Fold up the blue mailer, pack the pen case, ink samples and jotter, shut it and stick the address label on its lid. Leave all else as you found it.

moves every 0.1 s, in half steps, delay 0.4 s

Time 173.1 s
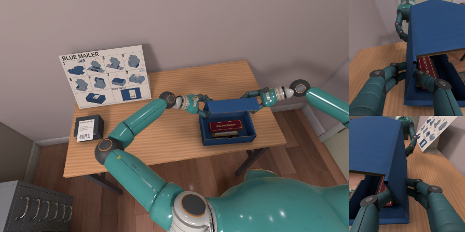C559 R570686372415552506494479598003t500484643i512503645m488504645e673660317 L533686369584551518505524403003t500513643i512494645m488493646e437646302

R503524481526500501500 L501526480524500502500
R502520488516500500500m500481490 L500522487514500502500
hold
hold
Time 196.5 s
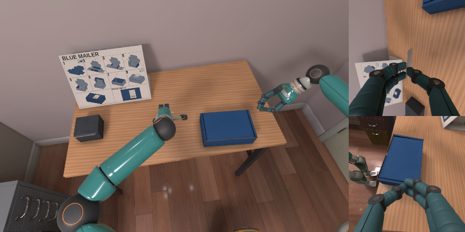C559 R590681364439579491474491596000t500494644i512503646m488503646e651639299 L483669351492573568505569427000t500506645i512493646m488493646e436623255

L612502504496502499500e586500542
L612500504496502499500e591498535
L612506504496502499500
L611508505494502498500
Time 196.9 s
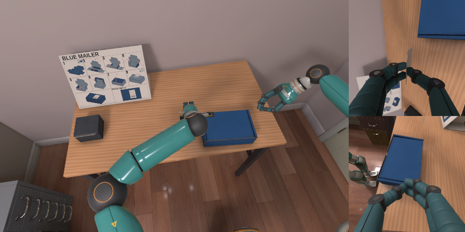C559 R590681364439579491474491596000t500494644i512503646m488503646e651639299 L508669353493575566504566425000t500506645i512493646m488493646e451622266

L610512504491502498500
L608516506491502498500
L610518507491502498500e614510502
L584514503493502496500e591506499
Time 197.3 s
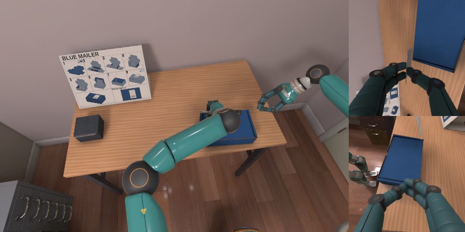C559 R590681364439579491474491596000t500494644i512503646m488503646e651639299 L535670354495578563504563422000t500506645i512493646m488493646e477623275

L540506500
L507500501
hold
hold
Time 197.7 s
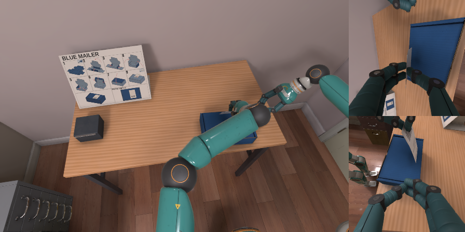C559 R590681364439579491474491596000t500494644i512503646m488503646e651639299 L556673354496582558504558418000t500506645i512493646m488493646e495625276

hold
hold
L499500502
hold
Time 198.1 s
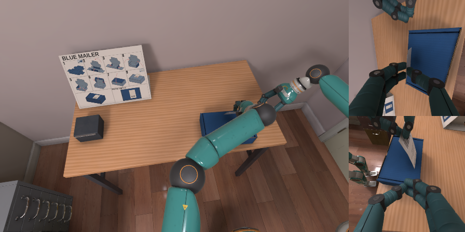C559 R590681364439579491474491596000t500494644i512503646m488503646e651639299 L559673354497582557504557418000t500506645i512493646m488493646e501625276

hold
L500500500
hold
L499502502
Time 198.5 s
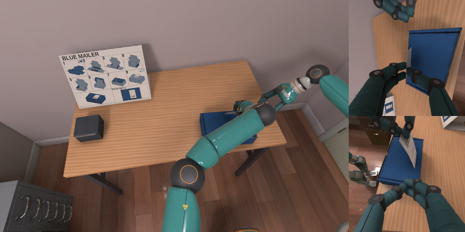C559 R590681364439579491474491596000t500494644i512503646m488503646e651639299 L559673355497582557504557418000t500506645i512493646m488493646e501625276

L499516504
L499532507499502502500
L500536500
L501534490502502501500
L498530480m500507497
L501526474500500500500
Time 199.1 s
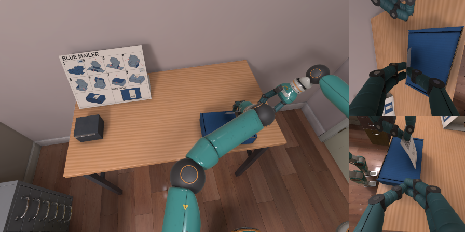C559 R590681364439579491474491596000t500494644i512503646m488503646e651639299 L558676355497582557504557418000t500506645i512493646m488493646e501626276

L502528473i500507497
L502532476
L501534480
L500536484e494512500
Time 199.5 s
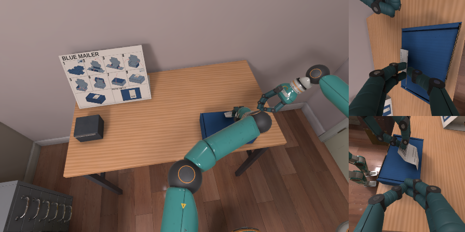C559 R590681364439579491474491596000t500494644i512503646m488503646e651639299 L558682352497582558502558418000t500507645i512493646m488493646e499630276

L499536489e497512500
L501534490e497514500
L501522493
L501508498
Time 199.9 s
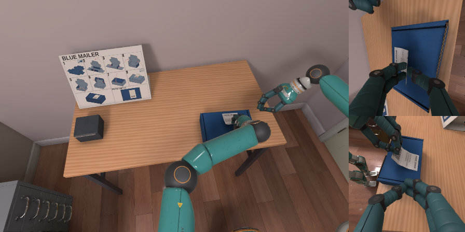C559 R590681364439579491474491596000t500494644i512503646m488503646e651639299 L559690347497582557502557418000t500507645i512493646m488493646e496633277

hold
hold
R460514497501494498500
R419528494503486497500
